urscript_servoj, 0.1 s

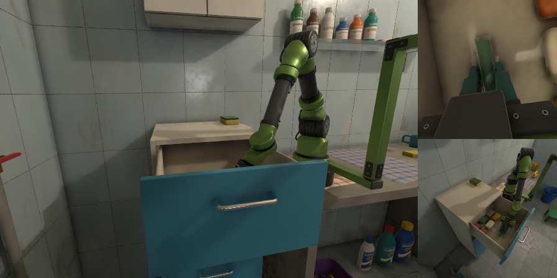R joints -32 30 -1 121 -85 17 104, 411 180 21, 50 -1 -87, 0 -100 0, 27. Camera 541 637 337, -20 -95 -22, -98 21 -2
servoj([-0.5604, 0.5247, -0.0220, 2.1187, -1.4836, 0.2996, 1.8150])
rq_move(182)

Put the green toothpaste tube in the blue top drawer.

rq_move(141)
